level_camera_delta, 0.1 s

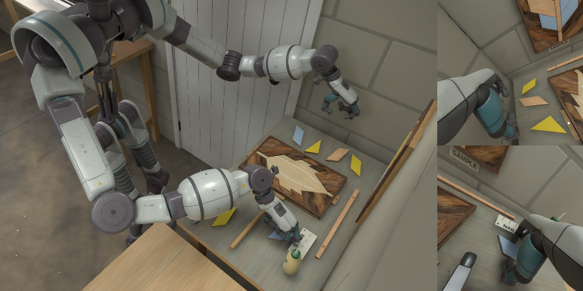R 246 1035 555, 4 100 -5, 67 -6 -74, 27, tips 24 25 133, 25 91 135, 9 54 93. L 512 865 999, 0 100 1, -91 0 41, 28, tips 24 -25 133, 25 -92 135, 8 -55 93. Base. Camera 1897, 2 73 69, 100 -3 0

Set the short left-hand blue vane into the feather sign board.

R501497500501500501492t500507500i501493500m500500500 L501499500500500500501t500500500i500501500m501500500 B500500500
